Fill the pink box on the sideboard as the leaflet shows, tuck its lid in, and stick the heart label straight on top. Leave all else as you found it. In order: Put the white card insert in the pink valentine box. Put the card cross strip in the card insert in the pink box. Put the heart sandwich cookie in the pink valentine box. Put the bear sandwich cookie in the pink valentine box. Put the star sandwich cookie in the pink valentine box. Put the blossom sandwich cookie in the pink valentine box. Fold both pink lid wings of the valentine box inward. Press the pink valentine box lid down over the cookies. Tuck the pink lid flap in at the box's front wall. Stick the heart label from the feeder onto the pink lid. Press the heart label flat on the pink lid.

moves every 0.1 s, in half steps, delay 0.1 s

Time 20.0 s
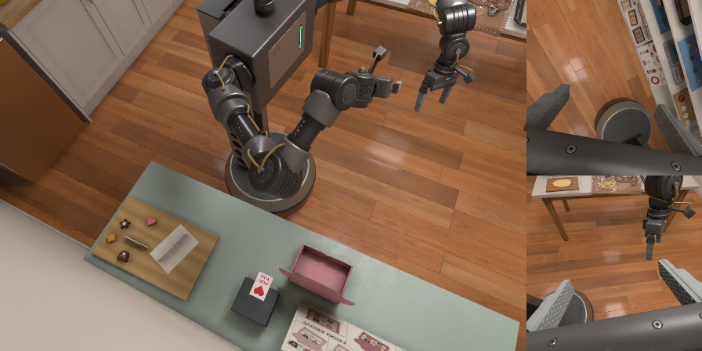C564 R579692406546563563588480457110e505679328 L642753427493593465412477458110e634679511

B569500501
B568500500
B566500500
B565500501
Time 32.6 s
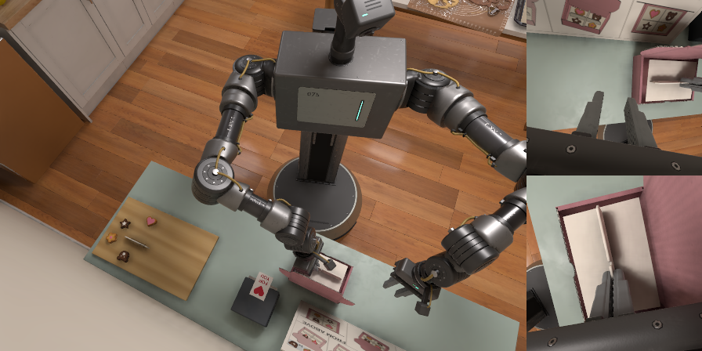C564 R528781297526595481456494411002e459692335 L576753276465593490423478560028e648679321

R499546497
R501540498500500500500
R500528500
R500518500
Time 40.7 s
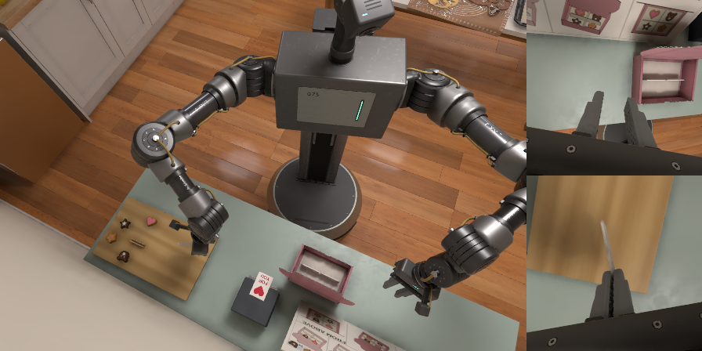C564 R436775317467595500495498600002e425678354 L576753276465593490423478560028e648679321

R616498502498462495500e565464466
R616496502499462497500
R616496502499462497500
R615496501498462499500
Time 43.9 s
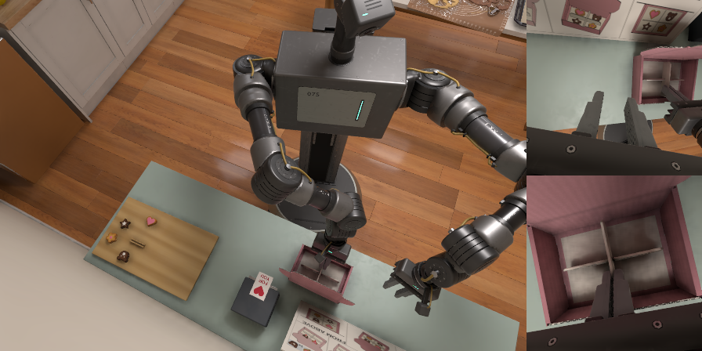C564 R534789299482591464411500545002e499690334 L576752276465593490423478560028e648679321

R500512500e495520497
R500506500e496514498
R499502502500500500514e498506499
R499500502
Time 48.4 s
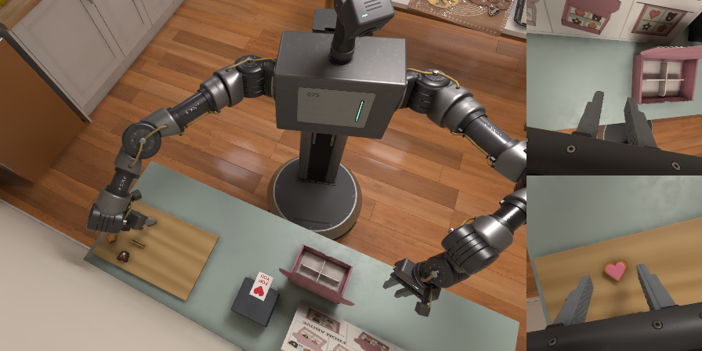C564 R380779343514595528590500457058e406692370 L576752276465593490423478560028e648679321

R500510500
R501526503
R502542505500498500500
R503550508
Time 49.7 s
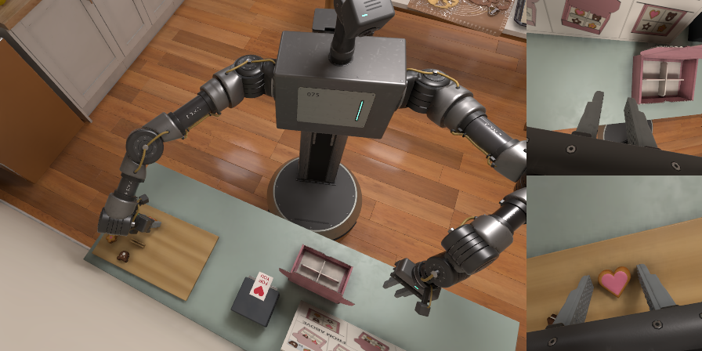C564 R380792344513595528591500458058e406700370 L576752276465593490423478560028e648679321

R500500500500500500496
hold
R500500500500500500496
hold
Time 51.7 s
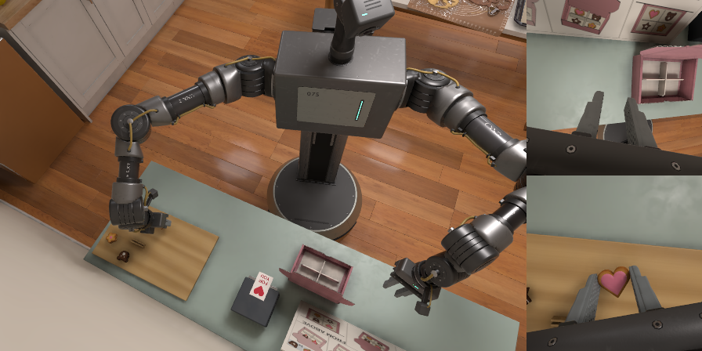C564 R401781337507598517600493500039e400687380 L576752276465593490423478560028e648679321

R611486466482440496500
R612486469481440498500e510482487
R611484471482440500500e518480475
R613484472483438503500e529480463
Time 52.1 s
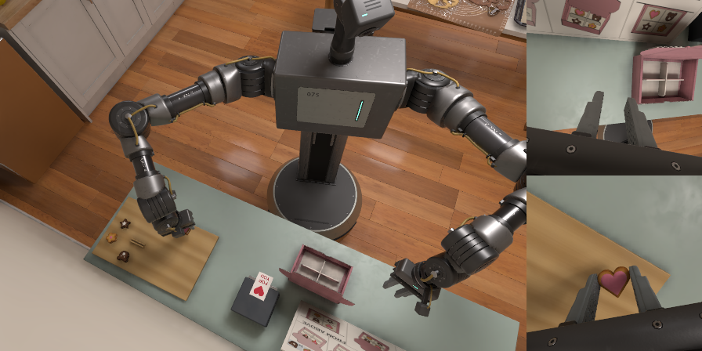C564 R423778330502600507591495542039e402683377 L576752276465593490423478560028e648679321

R613486472484438506500e537478454
R613486472486440507500e545480446
R613486472486440507500e554478442
R613488472487438509500
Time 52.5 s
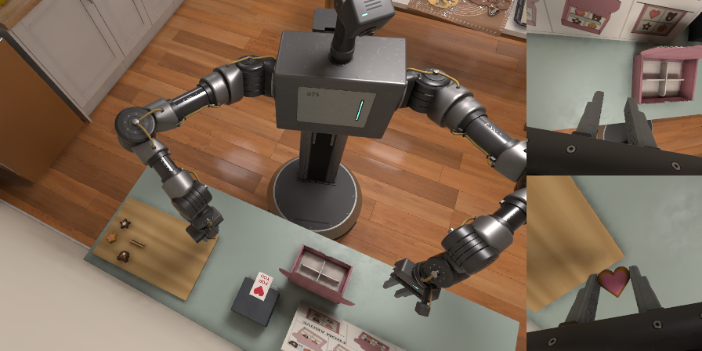C564 R446775324497600496564505576039e411679366 L576753276465593490423478560028e648679321

R611488471486438511500
R612490469488440512500
R613492467489440515500
R611494466490440517500e609480432
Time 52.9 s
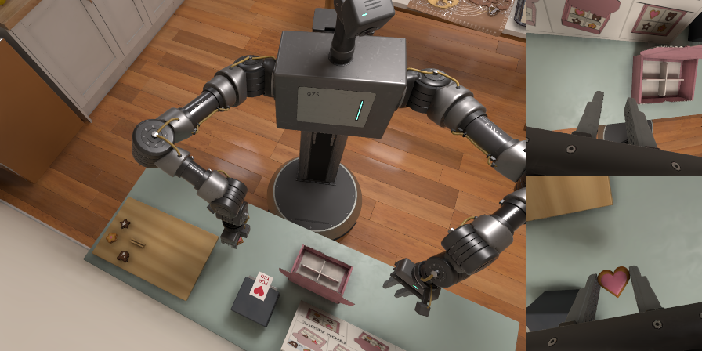C564 R469773317492598485525517595039e428676352 L576752276465593490423478560028e648679321

R612494464491440518500
R613496463491440520500
R611498462492442521500
R605500461492444523500
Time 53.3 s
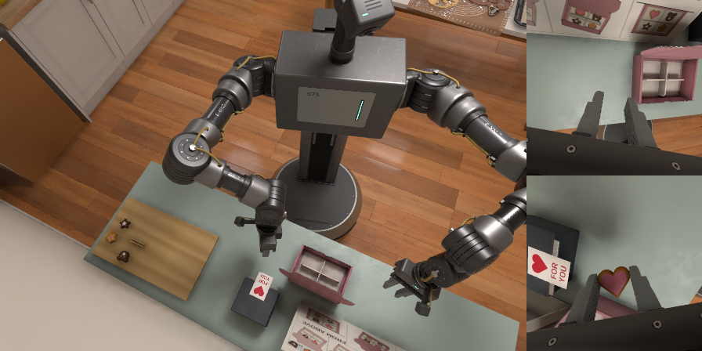C564 R492773310487596475481523595039e452673340 L576753276465593490423478560028e648679321

R601502459493446523500
R597506458493448523500e625502479
R597508458495448524500
R597510453494448526500
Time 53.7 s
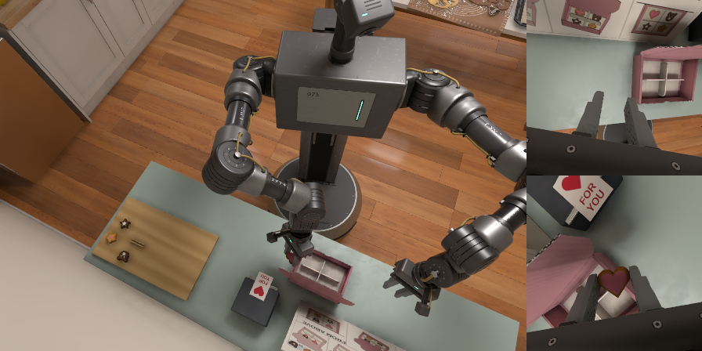C564 R513774301482592465443519580039e477674336 L576752276465593490423478560028e648679321

R597514449495446529500
R595518443494448531500e615540504
R591522443494450531500e603556507
R569522448496464522500e573560506
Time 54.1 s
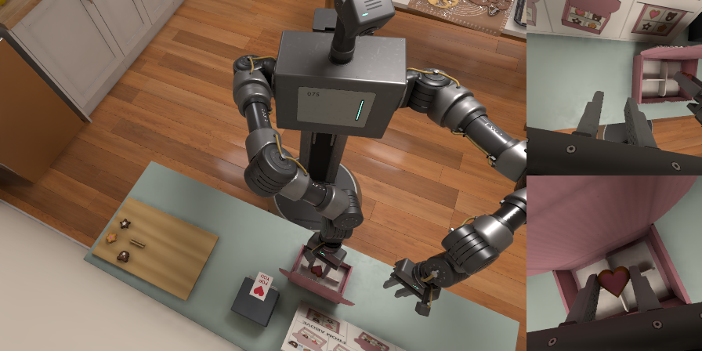C564 R532777290478587456415505553039e501682336 L576753276465593490423478560028e648679321

R545520457498478514500e547554504
R519512474e523532502
Re504514500
R498500499
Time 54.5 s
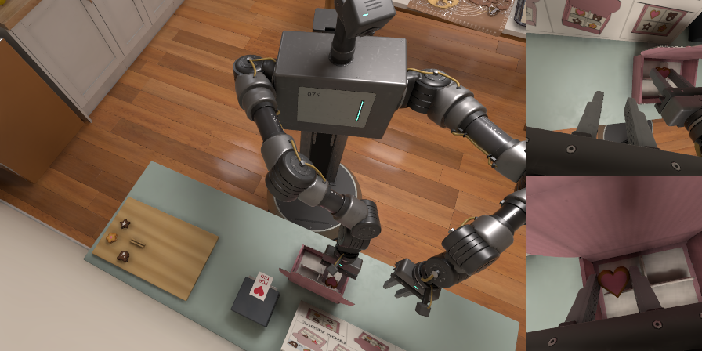C564 R539780284477585453410500544039e508689337 L576752276465593490423478560028e648679321

R499500502500500500500
R500500500
hold
R497508496
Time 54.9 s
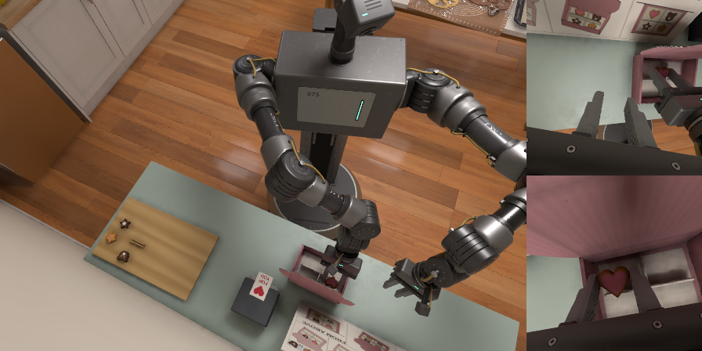C564 R539780284477585453410500544039e507689337 L576753276465593490423478560028e648679321

R492520489
R491534487e491538496
R494542490e491548496
R496544494e495548497
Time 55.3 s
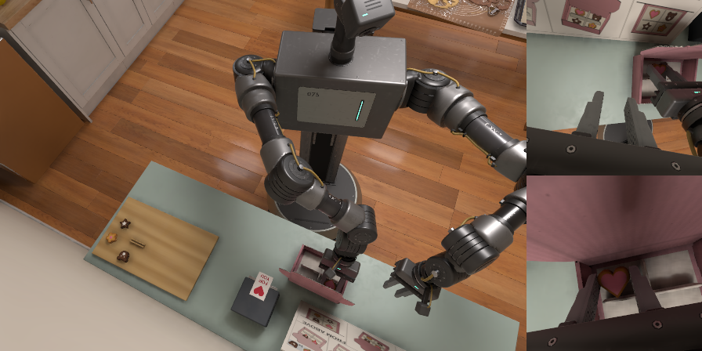C564 R537786282477585453410500544039e506696336 L576753276465593490423478560028e648679321

R499538497e494542499
R500530500e494538499
R500520500e496522500
R500512500
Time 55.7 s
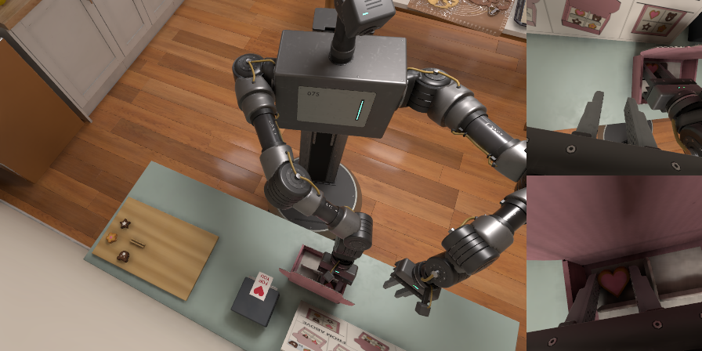C564 R537793282477585452410500544039e506703336 L576753276465593490423478560028e648679321

hold
R501502503500500500510
R501502503500500500504
hold
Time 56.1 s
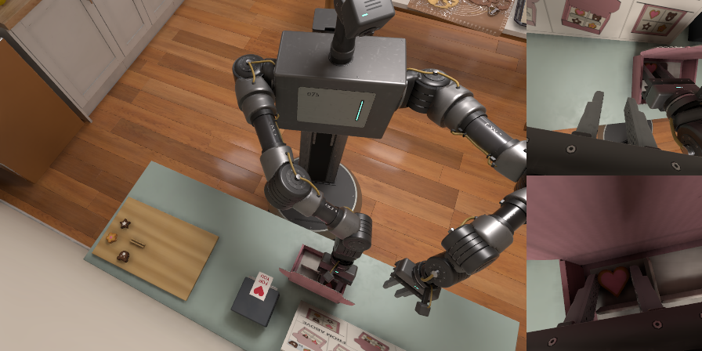C564 R537793282477585452410500544049e506704336 L576752276465593490423478560028e648679321

R500500500500500500496
hold
hold
R498500499
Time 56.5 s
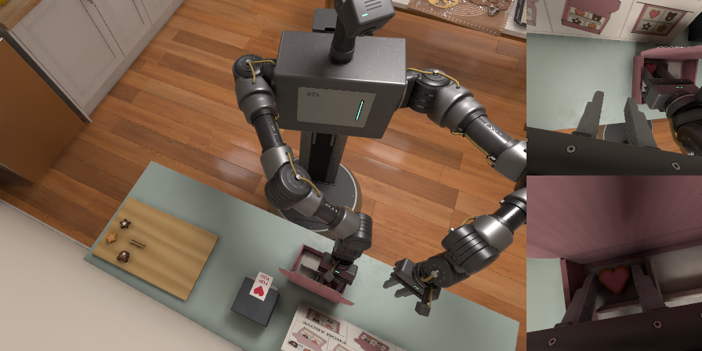C564 R537793282477585452410500544045e506704336 L576753276465593490423478560028e648679321

hold
hold
hold
hold
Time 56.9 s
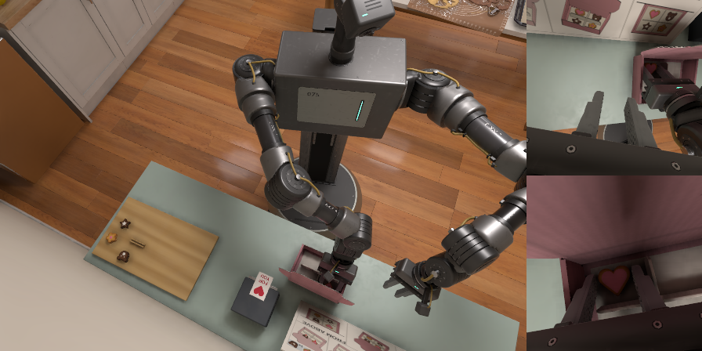C564 R537793282477585452410500544045e506704336 L576752276465593490423478560028e648679321

hold
hold
hold
R498500499
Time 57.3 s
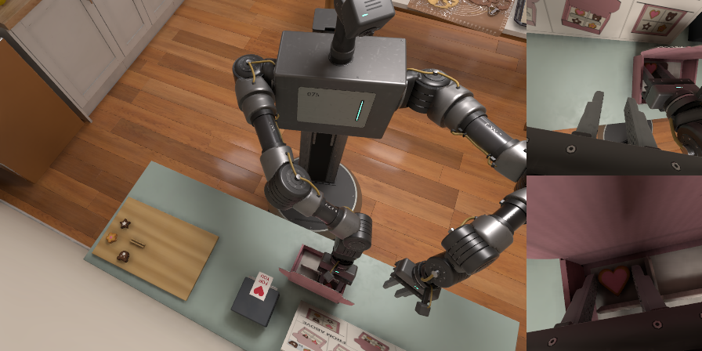C564 R537793282477585452410500544045e506704336 L576752276465593490423478560028e648679321

hold
hold
hold
hold
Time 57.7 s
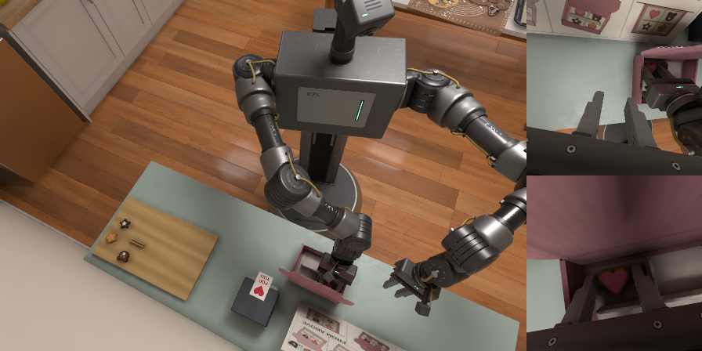C564 R537793281477585452410500544045e506704336 L576752276465593490423478560028e648679321

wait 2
R501474503
R501448507
R502430510
R495430515
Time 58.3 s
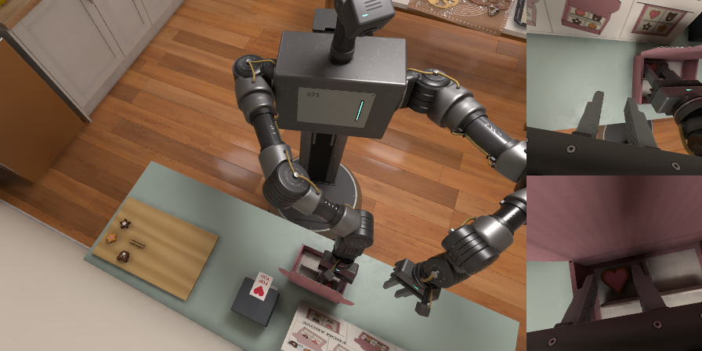C564 R537787282477585452410500544045e505700335 L576753276465593490423478560028e648679321

R467436528e456434495
R433450544503498499500e438414495
R408468554e421416498
R396480557505498498500e405440499
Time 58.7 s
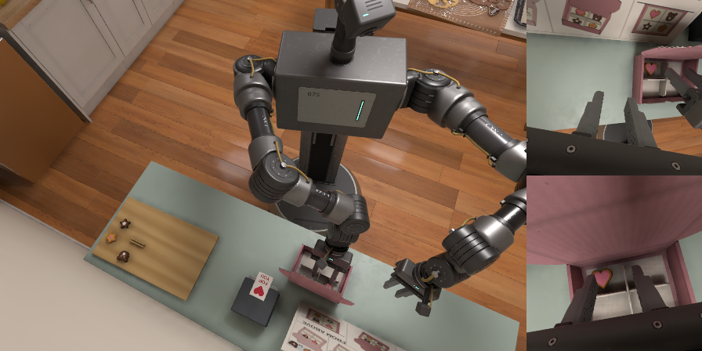C564 R526774290478585452410500543045e493682335 L576753276465593490423478560028e648679321

R394490552e403452503
R391494548504498500500e407454509
R391500544507498499500e403464514
R388500540507498499503
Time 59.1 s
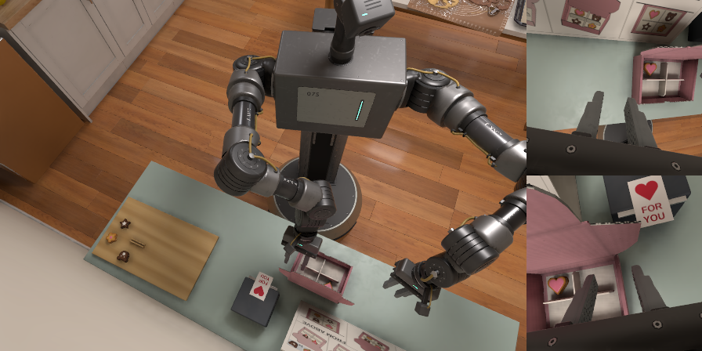C564 R505772300479587454409500542045e473673336 L576753276465593490423478560028e648679321

R384502534
R386504530505498498500
R384506525505498498500
R386506521505498498500
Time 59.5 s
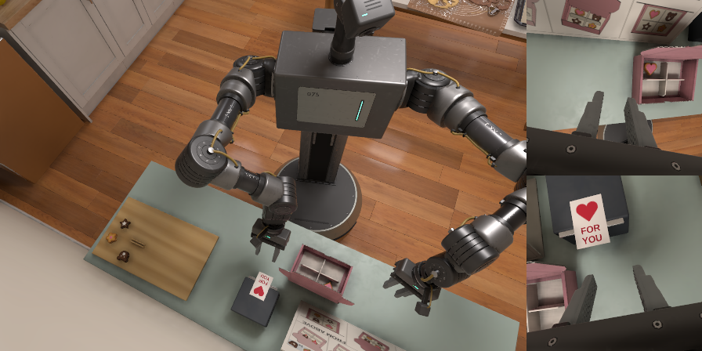C564 R482773307481588457408500540048e449672342 L576752276465593490423478560028e648679321

R386506517504498500500e370526556
R386506512503498499500e366538567
R385506510503496499500
R384506507503496499504
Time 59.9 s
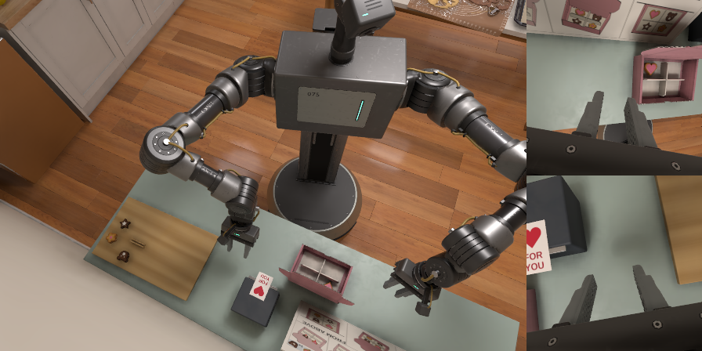C564 R458774309483589459408500538048e423678355 L576753276465593490423478560028e648679321

R385504505505498498500
R386504503e412532589
R384504503503498499500
R384504503503496499500
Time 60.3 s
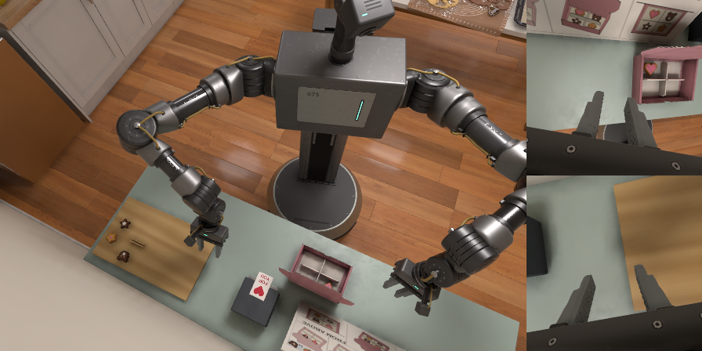C564 R434775310484591461407500537052e405684373 L576753276465593490423478560028e648679321

R385502501503496499500
R385502501503498499500
R386502502504498497500
R385502501504498497500
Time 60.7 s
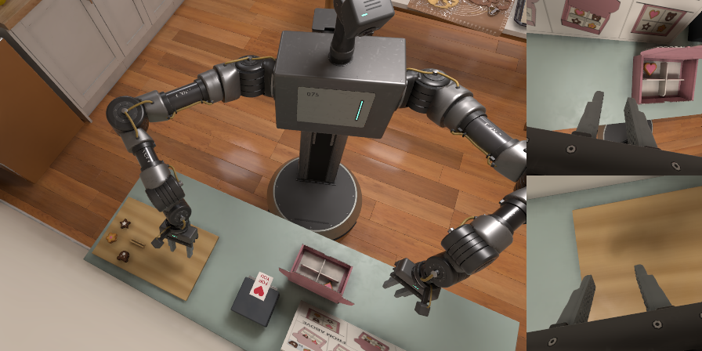C564 R411776311486592463406500535052e396687387 L576752276465593490423478560028e648679321

R385500501503498499500
R384500503502498501500
R385500505502498501500
R387500506
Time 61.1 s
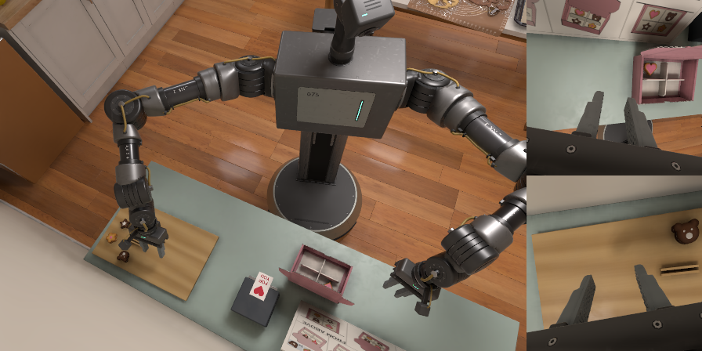C564 R387776311488593465406500533052e393690393 L576752276465593490423478560028e648679321

R386502508
R388506507
R408512507
R431514505
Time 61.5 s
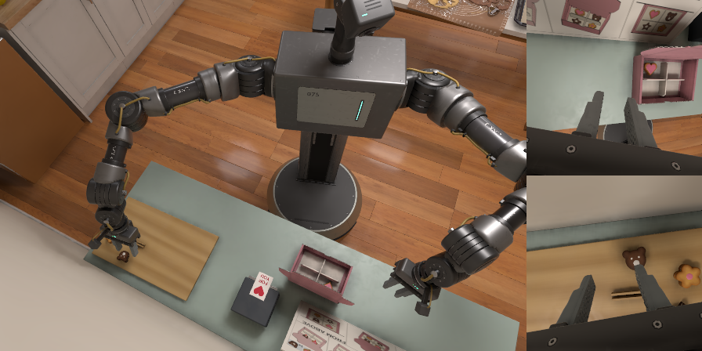C564 R365778313488593465406500533052e393692392 L576752276465593490423478560028e648679321

R463510504
hold
hold
hold
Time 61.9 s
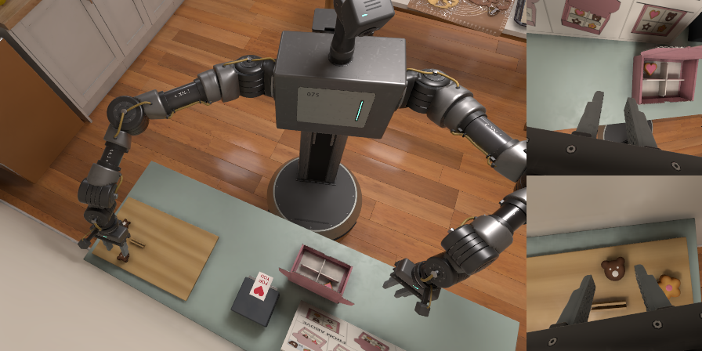C564 R360779314488593465406500533052e394694391 L576752276465593490423478560028e648679321

hold
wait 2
R502500501
hold
hold
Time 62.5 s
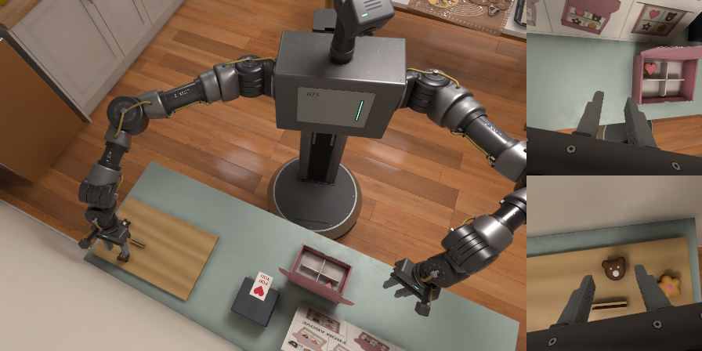C564 R360779314488593465406500533052e393694391 L576752276465593490423478560028e648679321

hold
R500516500500496500500
R501534498500494500500
R500548496500494500500
R499550493500494500500
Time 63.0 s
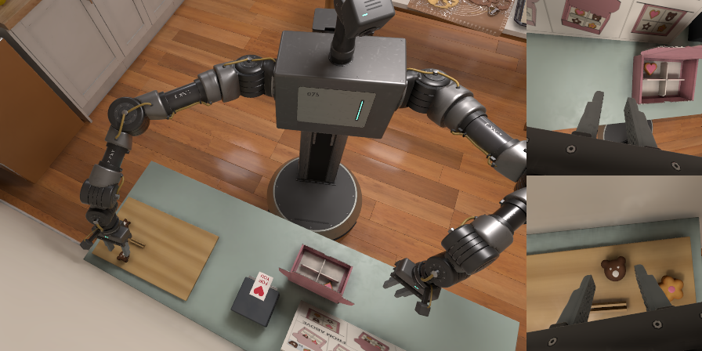C564 R361783313489593465405500531052e394697390 L576752276465593490423478560028e648679321

R499542493
R500530496
R501516498
hold
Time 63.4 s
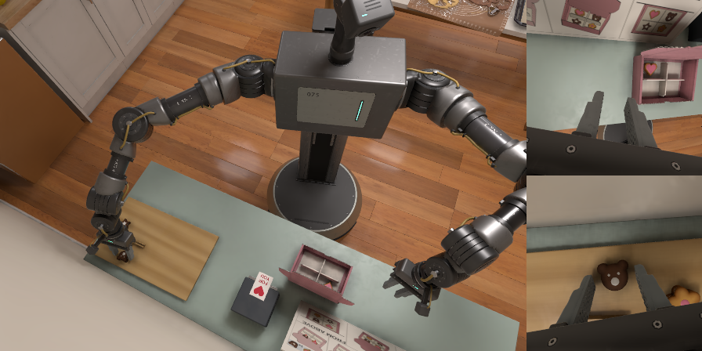C564 R360791312489593465404500529052e395700387 L576753276465593490423478560028e648679321

hold
R500500500500500500496
hold
hold
R500500500498500499496
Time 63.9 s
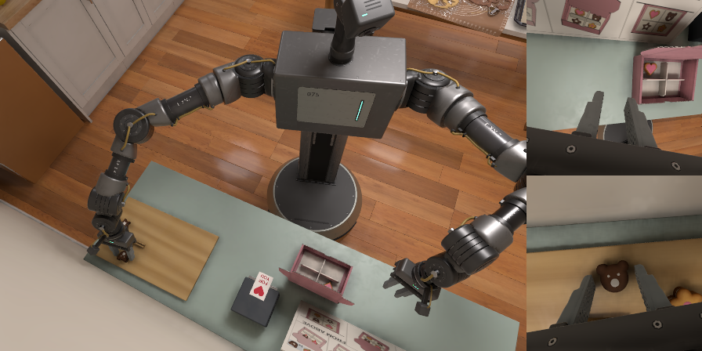C564 R360792312489593464404500529050e395701387 L576752276465593490423478560028e648679321

R499500502498500499496
R501500503500500500496
R502500501502500501496
R500500500500500500496
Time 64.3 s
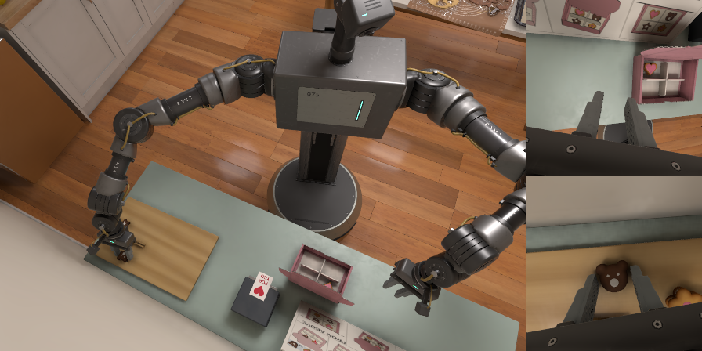C564 R360792312490593464404500529042e395701388 L576752276465593490423478560028e648679321

R500500500500500500496
R500500500500500500496
hold
R500500500500500500496
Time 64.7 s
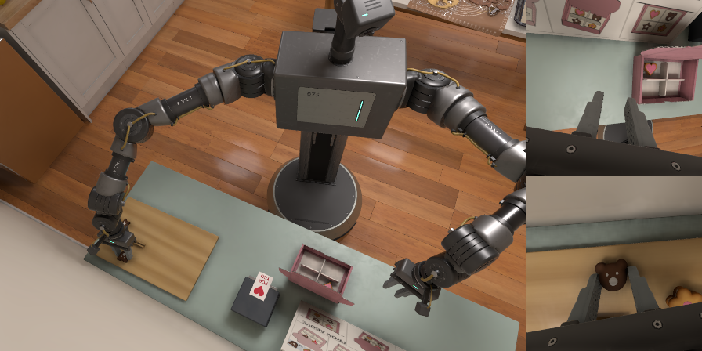C564 R360792312489593464404500529034e395701387 L576752276465593490423478560028e648679321

hold
hold
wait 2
R514478498
R536458495
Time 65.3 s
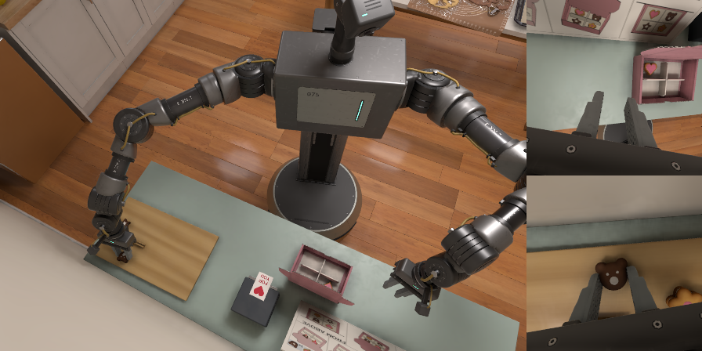C564 R361790312489593464404500529033e395700388 L576753276465593490423478560028e648679321

R572458492
R601476492
R618488489e497482505
R620494490e505484494
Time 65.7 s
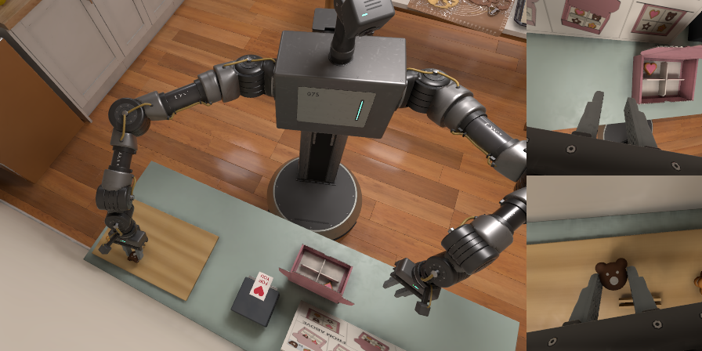C564 R379784310489593464404500529033e393695391 L576752276465593490423478560028e648679321

R619496492e508486484
R617494496
R619486492
R616492497
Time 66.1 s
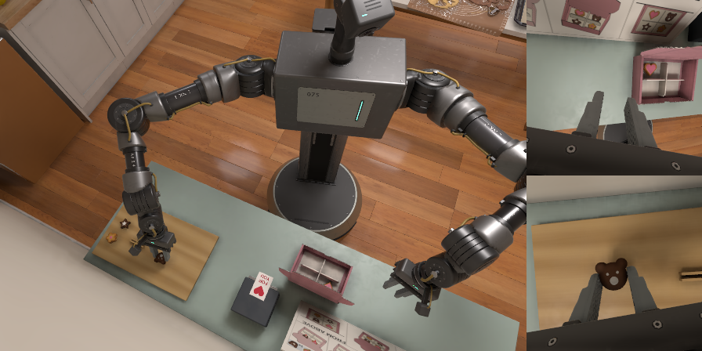C564 R401783309489593464404500529033e395693389 L576752276465593490423478560028e648679321

R615490495497504501500
R617488496495508502500e531484448
R616484497495508502500
R616482497495508502500
